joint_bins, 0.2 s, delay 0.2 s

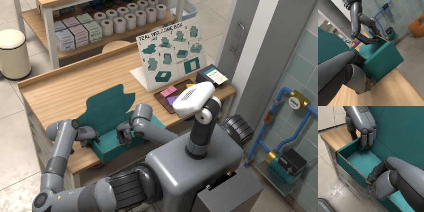R joints 12 12 -40 117 10 -96 38, 447 -14 55, -28 5 -96, 94 22 -27, 3, tips 16 35 123, 24 55 124, 6 53 123, -13 49 120. L joints 31 48 -40 97 95 -62 -61, 532 114 30, 3 -17 -99, 1 99 -17, 3, tips 18 -43 120, 25 -62 124, 6 -62 124, -14 -62 120. Torso joints 745. Base. Camera -357 536 1357, 51 -45 -73, -57 -81 10

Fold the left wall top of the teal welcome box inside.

140 134 128 125 139 126 134 84 128 117 129 129 137 129 128 136 129 127 141 129 135 122 127 115 129 125 122 0 128 128 128 128 128 128 128 128 128 128 128 128 129 128 128 128
